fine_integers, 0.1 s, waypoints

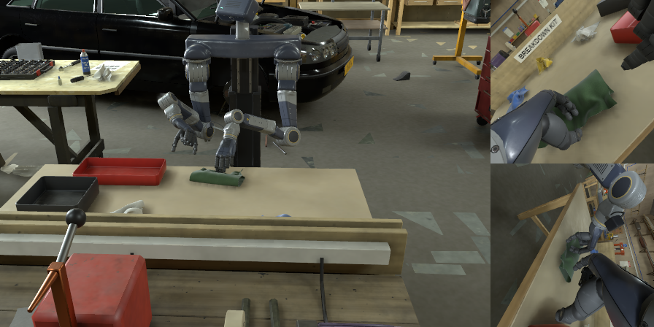R 377 -239 907, 55 -14 -82, 24 97 0, 58, tips 15 -3 124, 15 96 125, 6 43 74, -10 40 66, -22 39 60. L 435 -68 839, 8 -2 -100, -97 23 -8, 23, tips 15 -27 124, 24 -66 125, 6 -65 125, -10 -40 66, -21 -39 60. Base. Camera 2278 143 1744, -90 -6 -43, -6 100 -1
37721,-23878,90716,3037,25176,-1007,5764,1510,-283,12427,1496,9646,12538,585,4318,7383,-972,4007,6580,-2155,3884,5952,43532,-6799,83906,-19195,24208,-946,2317,1541,-2733,12431,2416,-6603,12488,604,-6498,12474,-981,-4007,6608,-2149,-3915,5977,0,0,0

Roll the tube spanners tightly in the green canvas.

37738,-23869,90724,3100,25203,-865,5712,1506,-239,12407,1494,9639,12506,583,4317,7372,-976,4013,6574,-2140,3883,5937,43596,-6650,83671,-19072,24041,-1375,1909,1539,-3192,12332,2319,-6554,12490,606,-6430,12474,-981,-4007,6508,-2097,-3932,5890,63,-1,-1
